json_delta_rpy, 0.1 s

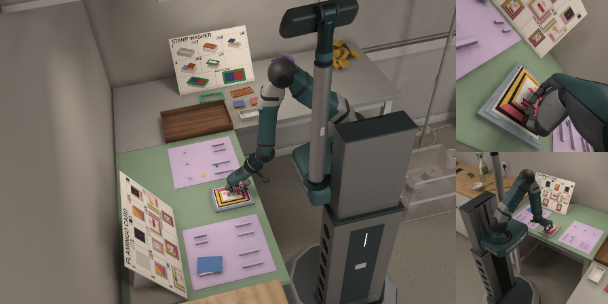R 166 418 14, 12 2 -99, 12 99 3, 2, tips 17 33 107, 19 56 108, 7 44 68. Base. Camera -1077 608 1360, 74 -10 -67, -21 -97 -9

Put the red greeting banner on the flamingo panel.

{"arm": {"grip": 0.10, "thumb": {"thumb_x": 0.0, "thumb_y": -2.9, "thumb_z": -0.1}, "index": {"index_x": -0.5, "index_y": 4.4, "index_z": 0.0}}}
